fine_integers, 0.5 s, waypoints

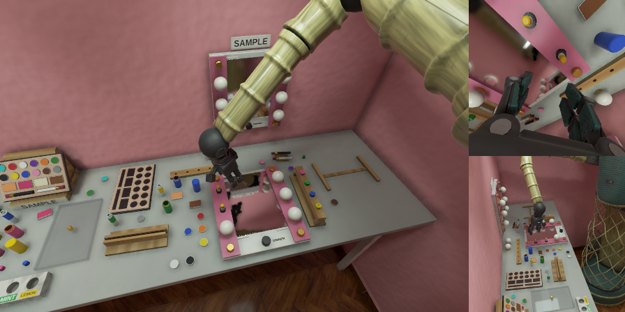R 611 -384 916, 3 -32 -95, 98 -20 9, 62. Camera 284 7 1541, 43 -55 -72, -79 -61 0
61123,-38404,91621,22249,17947,-2659,6225

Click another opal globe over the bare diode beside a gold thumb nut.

73250,-43212,91637,14035,23571,-2478,6225
